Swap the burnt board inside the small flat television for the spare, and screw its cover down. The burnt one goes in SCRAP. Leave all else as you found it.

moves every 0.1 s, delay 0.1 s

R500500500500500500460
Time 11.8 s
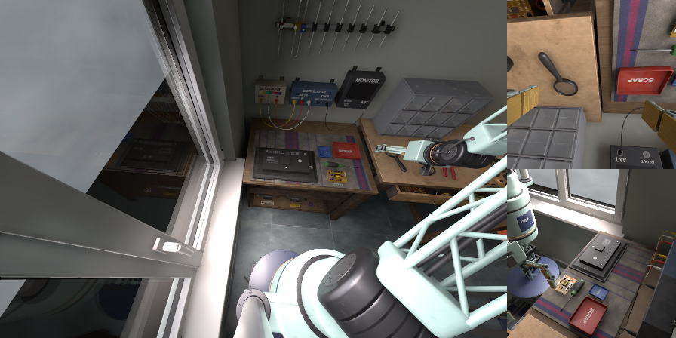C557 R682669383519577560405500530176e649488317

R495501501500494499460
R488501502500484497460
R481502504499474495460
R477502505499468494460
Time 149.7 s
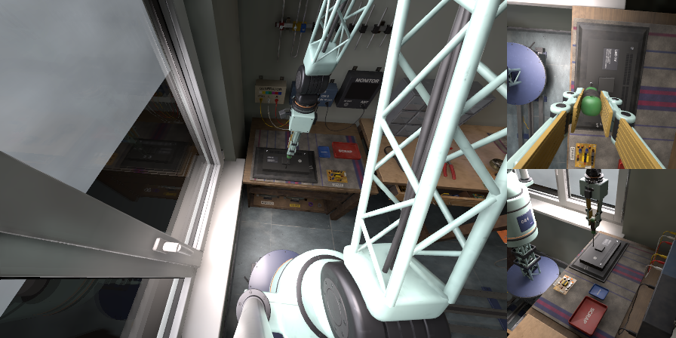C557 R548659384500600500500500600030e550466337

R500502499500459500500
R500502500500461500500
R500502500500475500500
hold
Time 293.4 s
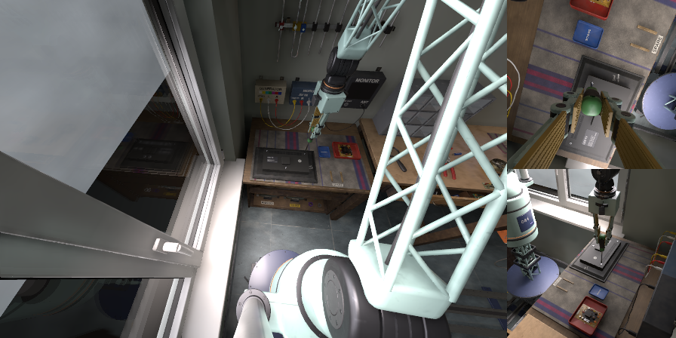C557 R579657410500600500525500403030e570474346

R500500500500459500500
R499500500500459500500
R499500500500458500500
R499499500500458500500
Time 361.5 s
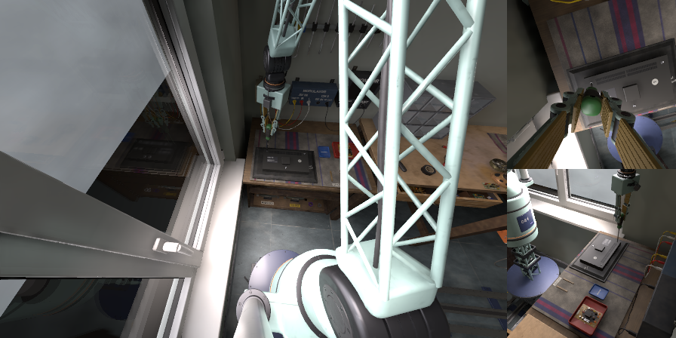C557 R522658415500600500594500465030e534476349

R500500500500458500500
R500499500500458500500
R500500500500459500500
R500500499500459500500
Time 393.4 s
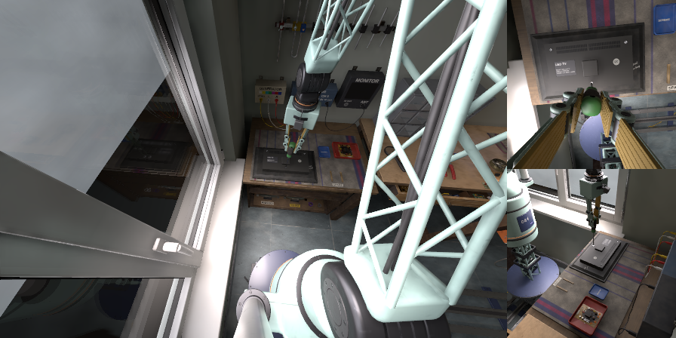C557 R548657384500600500599500483030e550465336

R500500500500459500500
R500500500500458500500
R500500500500459500500
R500499500500459500500
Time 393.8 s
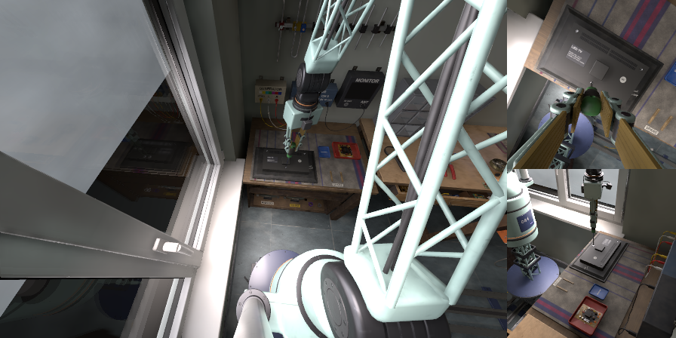C557 R548657384500600500590500543030e550465336

R500500500500459500500
R500500500500458500500
R500500500500458500500
R500500500500459500500
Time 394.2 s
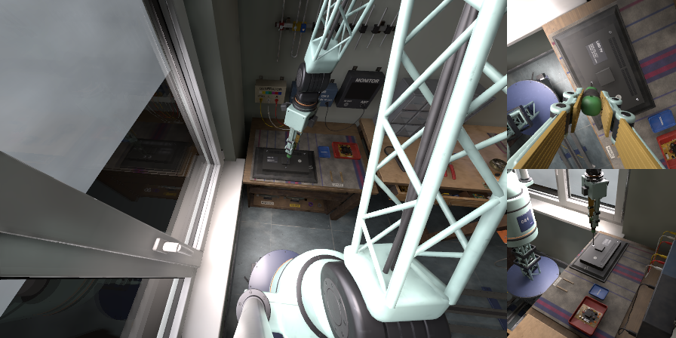C557 R548657384500600500548500588030e550465336

R501500500500459500500
R501500500500459500500
R500499500500459500500
R500499500501458500500
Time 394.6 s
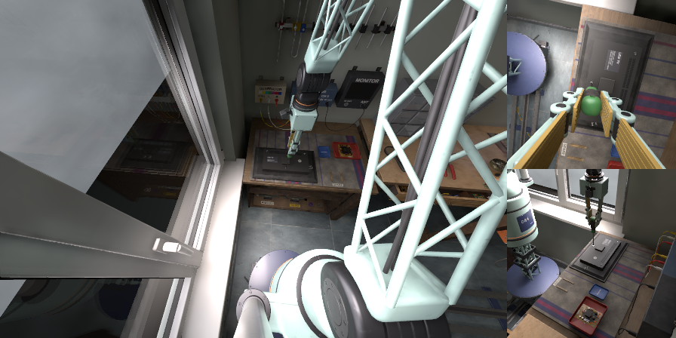C557 R548657384500600499488501599030e550465336

R500500500501458500500
R500500500500459500500
R500500500499459500500
R500500500500459500500
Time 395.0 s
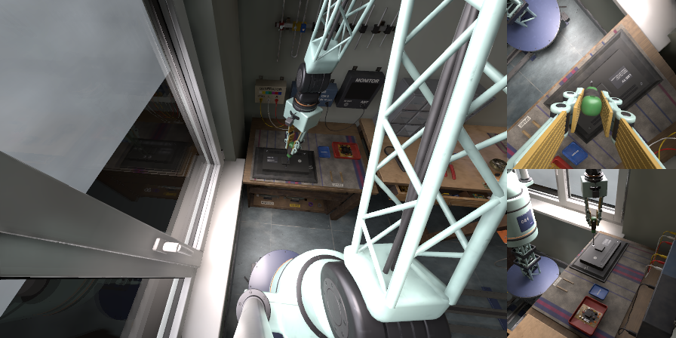C557 R548657384500600500432500573030e550465336

R500501500500459500500
R500502500500462500500
R500504500500478500500
R500505500500499500500
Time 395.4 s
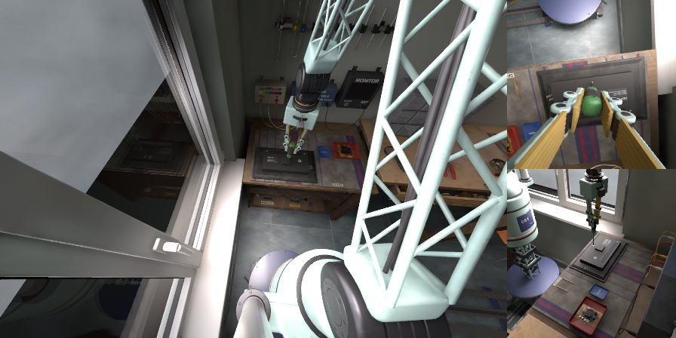C557 R548658384500600500403500525030e550465337

R500503500500520500500
R500503500500534500500
R500503499500541500500
R500503499500542500500
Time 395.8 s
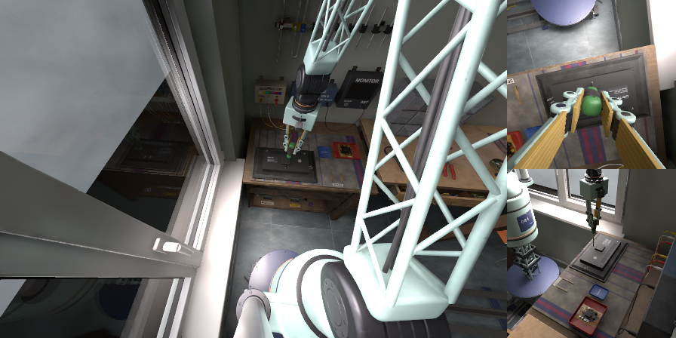C557 R548659384500600500417500555030e550466337

R500503500500542500500
R500503500500542500500
R500503500500542500500
R500503499500542500500
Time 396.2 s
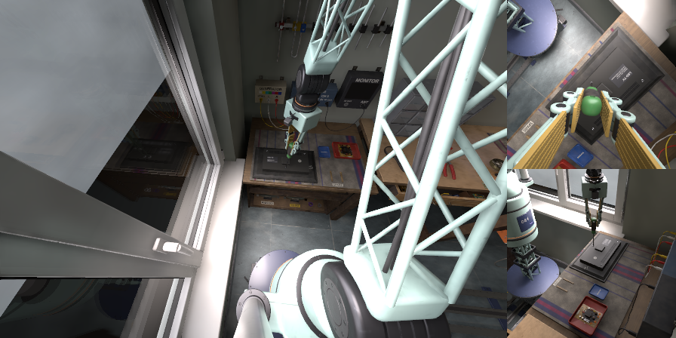C557 R548659384500600500464500593030e550466337

R500503500500542500500
R500503500500542500500
R500503500500542500500
R500503500500542500500
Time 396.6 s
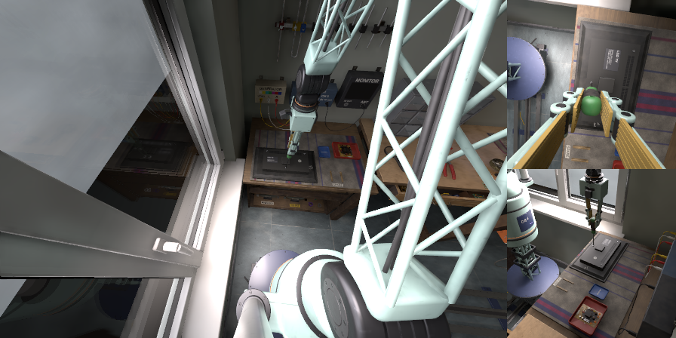C557 R548659384500600500525500597030e550466337

R500503499500542500500
R500503500500542500500
R500503500500543500500
R500503500500542500500
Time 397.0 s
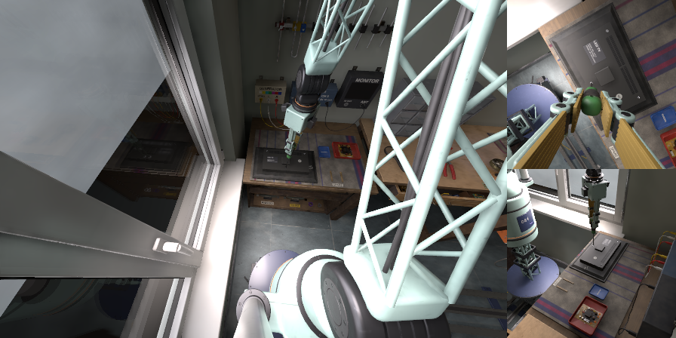C557 R548659384500600500576500564030e550466337

R500503499500542500500
R500503499500542500500
R500503500500542500500
R500503500500542500500
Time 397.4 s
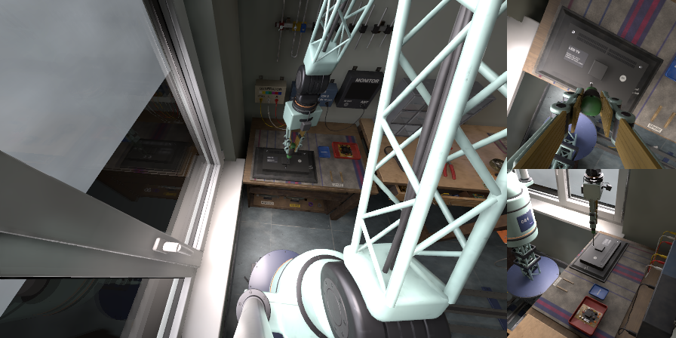C557 R548659384500600500600500508030e550466337

R500503500500542501500
R500503500500542501500
R500503500500542501500
R500503500500542500500
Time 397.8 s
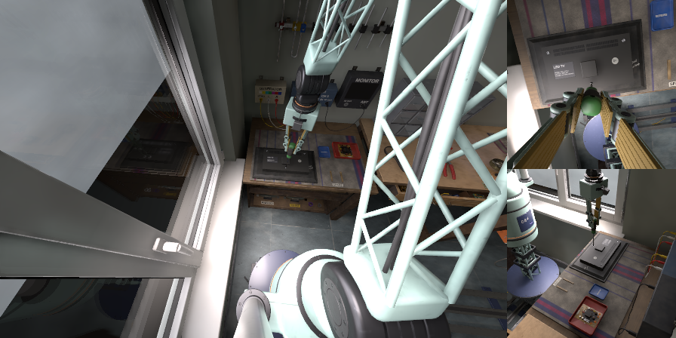C557 R548659384500600500586500449030e550466337

R500503499500542500500
R500503499500542501500
R500503499500542501500
R501503500500542500500
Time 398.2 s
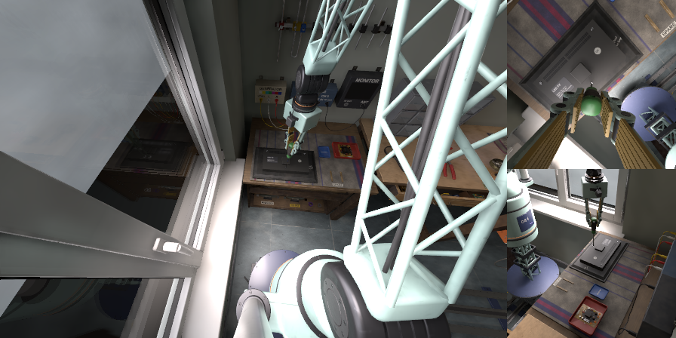C557 R548659384500600500540500408030e550466337

R500503500500542500500
R500503499501542500500
R500503499501542500500
R500503500500533500500
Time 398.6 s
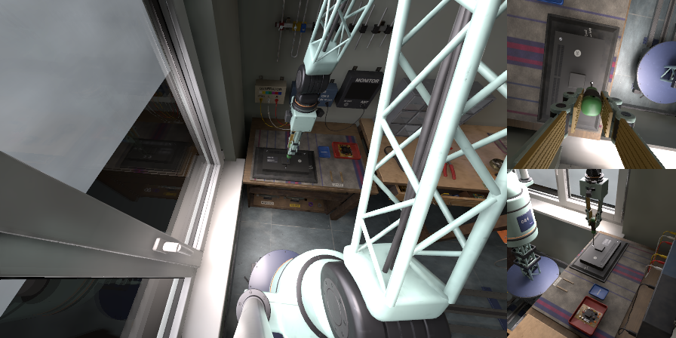C557 R548659384500600500480500402030e550466337

R501503500500516500500
hold
R500503499
hold
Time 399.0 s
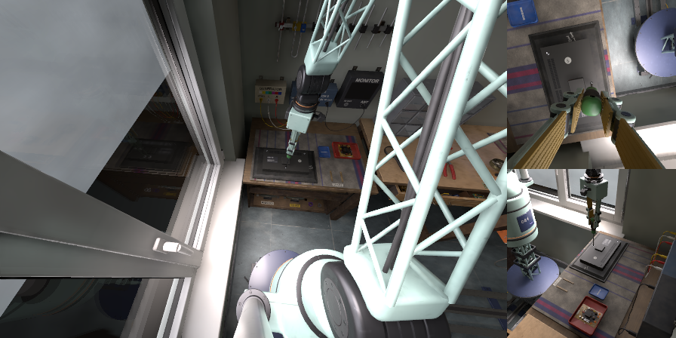C557 R548659384500600501459500409030e550466337

R500501500
R500497500
R500495500500492500500
R500496500500475500500
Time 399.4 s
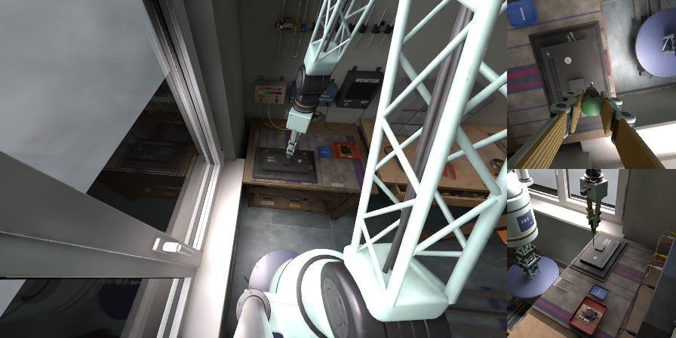C557 R548658384500600500460500408030e550465336

R500499500500463500500
R500500501500460500500
R500500501500460500500
R500500500500460500500
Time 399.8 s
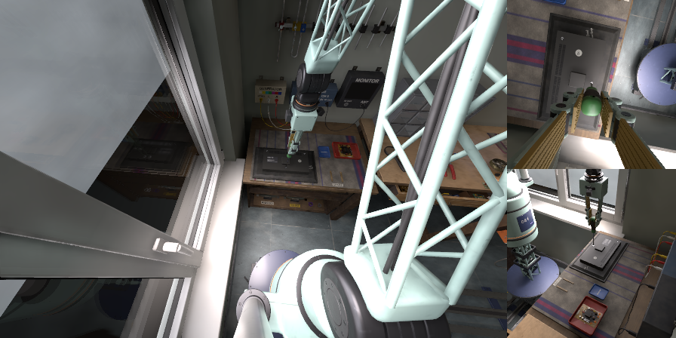C557 R548657384500600500513500401030e550465336

R500500500500461500500
R500499500500461500500
R500499500500461500500
R500500500500461500500
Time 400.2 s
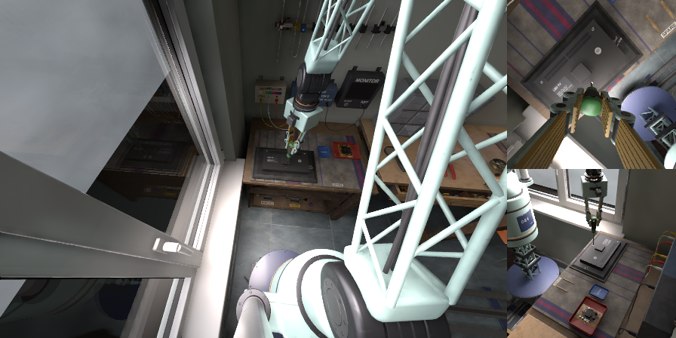C557 R548657384500600500566500425030e550465336

R500500501500460500500
R499500501500459500500
R499500500500459500500
R500500500501459500500
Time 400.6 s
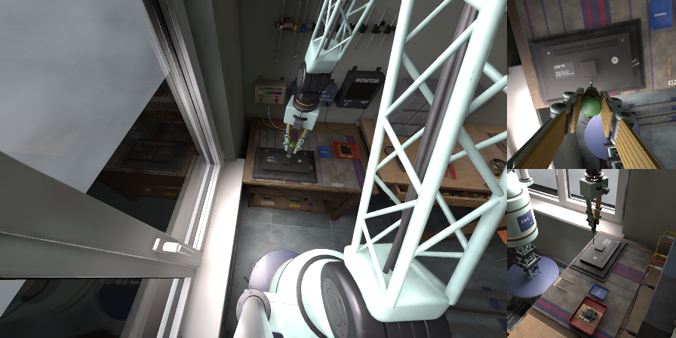C557 R548657384500600500597500476030e550465336

R500500500500459500500
R500499500500459500500
R499500500500459500500
R500500499500458500500
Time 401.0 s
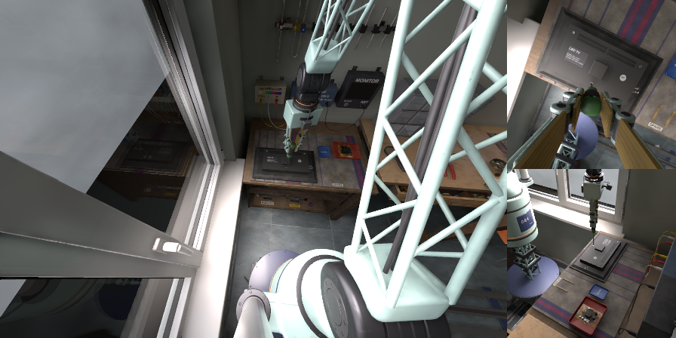C557 R548657384499600500593501537030e550465336

R500500500500458500500
R500500500500459500500
R500499499500459500500
R500499499501459500500
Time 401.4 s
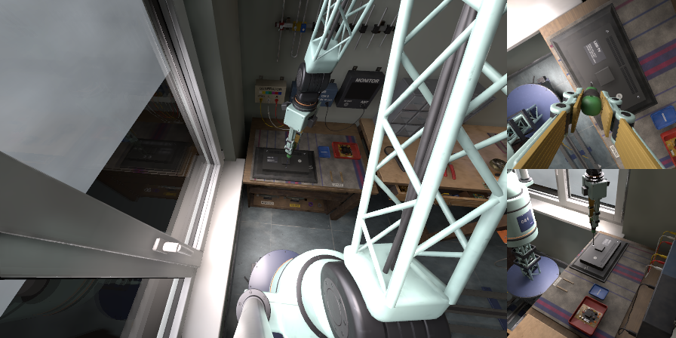C557 R548658384500600499554501584030e550465336

R500500500501459500500
R500500500500458500500
R500500499499458500500
R500500499500459500500
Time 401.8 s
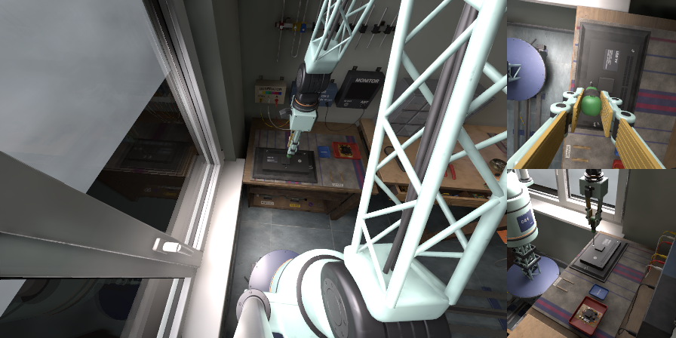C557 R548657383500600500494500600030e550465336

R500500500501459500500
R500500500500459500500
R500499500500459500500
R500500500500458500500
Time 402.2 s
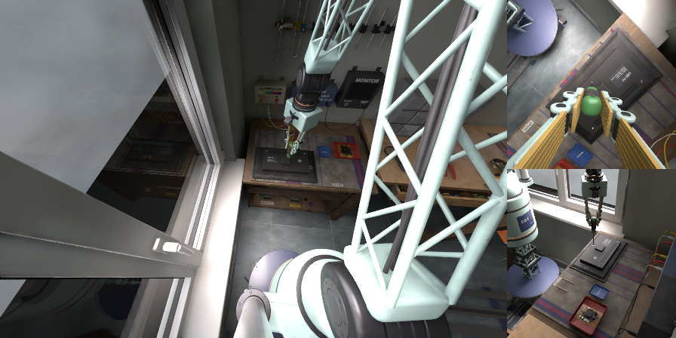C557 R548657383500600500437500578030e550465336

R501500500500458500500
R501502500500459500500
R500503500500471500500
R500505500500491500500
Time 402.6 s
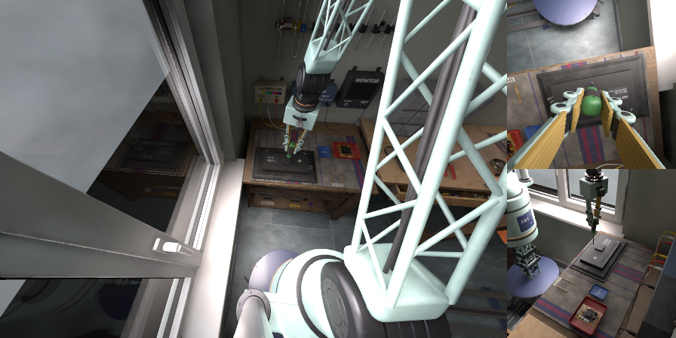C557 R548658383500600499404500528030e550465337

R500504500500512500500
R500503499500530500500
R500503499500539500500
R499502500500542500500
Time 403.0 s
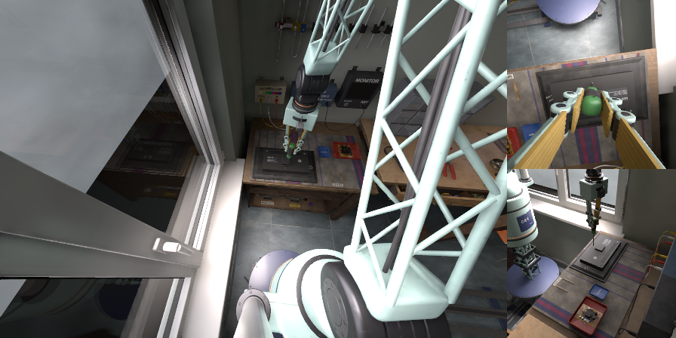C557 R548659384500600500414500550030e550466337

R499502500500542500500
R499503500500542500500
R500503500500542500500
R500503500500542501500
